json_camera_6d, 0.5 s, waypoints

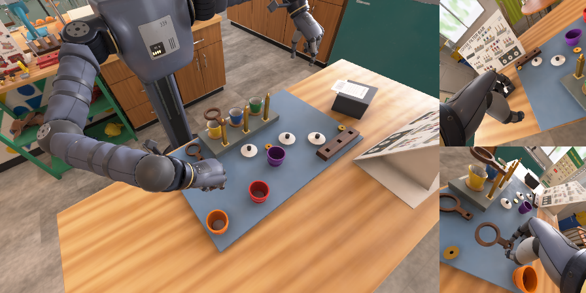R -23 107 573, 12 61 78, 81 -51 27, 9, tips 15 29 124, 16 61 125, 7 45 63, -10 43 56, -22 42 51. L 296 -315 719, 10 62 78, -61 -58 54, 41, tips 15 -8 124, 15 -85 126, 7 -44 74, -10 -41 66, -21 -39 59. Base. Camera 589, -10 -62 -78
{"right": {"position": [-0.023, 0.107, 0.573], "rotation": [-0.568, -0.601, 0.562, 0.814, -0.512, 0.275], "gripper": 0.009, "thumb": [0.015, 0.029, 0.124], "index": [0.016, 0.061, 0.125], "middle": [0.007, 0.045, 0.063], "ring": [-0.010, 0.043, 0.056], "little": [-0.022, 0.042, 0.051]}, "left": {"position": [0.296, -0.315, 0.719], "rotation": [-0.783, 0.531, -0.322, -0.613, -0.577, 0.540], "gripper": 0.041, "thumb": [0.015, -0.008, 0.124], "index": [0.015, -0.085, 0.126], "middle": [0.007, -0.044, 0.074], "ring": [-0.010, -0.041, 0.066], "little": [-0.021, -0.039, 0.059]}, "base": [0.000, 0.000, 0.000]}

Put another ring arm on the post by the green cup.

{"right": {"position": [-0.013, 0.009, 0.503], "rotation": [-0.565, -0.592, 0.574, 0.818, -0.495, 0.293], "gripper": 0.000, "thumb": [0.016, 0.043, 0.120], "index": [0.017, 0.049, 0.121], "middle": [0.007, 0.045, 0.063], "ring": [-0.010, 0.043, 0.056], "little": [-0.021, 0.041, 0.051]}, "left": {"position": [0.295, -0.316, 0.719], "rotation": [-0.783, 0.532, -0.322, -0.613, -0.577, 0.540], "gripper": 0.041, "thumb": [0.015, -0.009, 0.124], "index": [0.015, -0.085, 0.126], "middle": [0.007, -0.044, 0.073], "ring": [-0.010, -0.041, 0.065], "little": [-0.021, -0.039, 0.059]}, "base": [0.000, 0.000, 0.000]}
